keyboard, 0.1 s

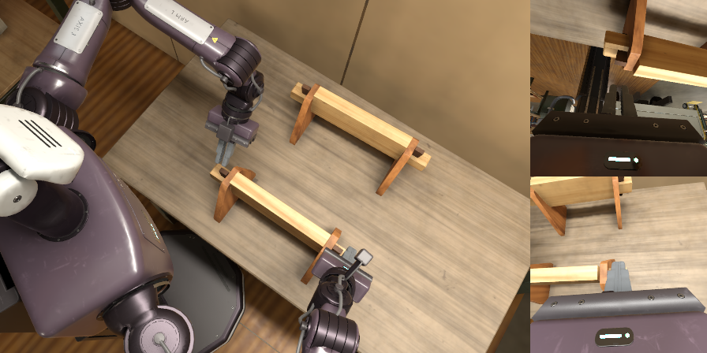R 188 968 156, 35 75 57, 83 3 -55, 0. L -103 981 385, -28 79 -54, 89 0 -46, 7. Base. Camera 2017, 0 94 33, 100 0 0

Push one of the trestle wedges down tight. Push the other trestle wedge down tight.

R> d6 r14 s10 z37 L> d1 r11 q4 z33
